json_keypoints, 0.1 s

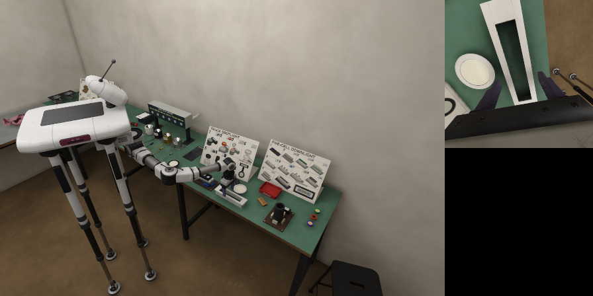R 735 -348 57, -1 -1 -100, -88 -47 1, 77. Base. Camera 198 -1441 1247, 34 75 -57, 91 -41 0
{"arm": {"points": [735.9, -346.4, 176.7, 778.0, -325.0, 56.2, 692.3, -370.1, 57.2]}, "base": [0.0, 0.0, 0.000]}

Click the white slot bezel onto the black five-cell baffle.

{"arm": {"points": [735.3, -346.3, 160.3, 777.6, -324.9, 39.9, 691.8, -370.0, 40.7]}}
